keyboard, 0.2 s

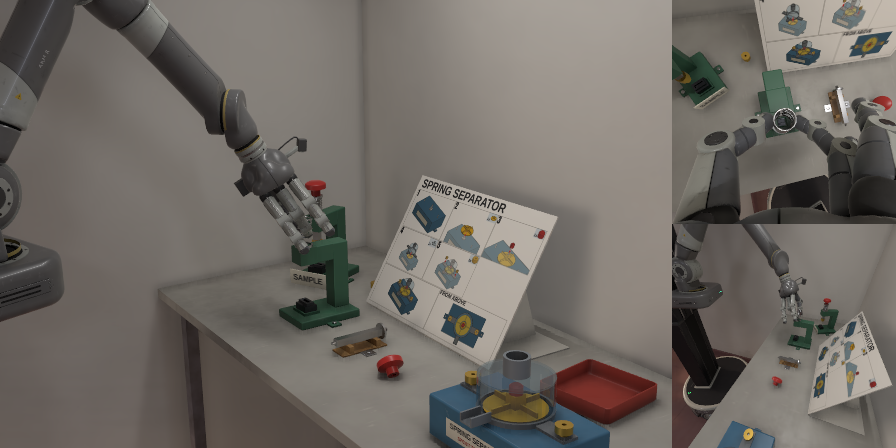R -84 504 1788, 49 86 12, 29 -3 -96, 23, tips 0 -25 176, 30 97 176, 0 22 178, -30 100 174. Base. Camera 1528, -1 27 96, 100 3 0

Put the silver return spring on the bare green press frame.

> d3 f6 x15 thumb 0 -1 0 index 0 5 -3 middle 0 2 0 ring 0 2 -2
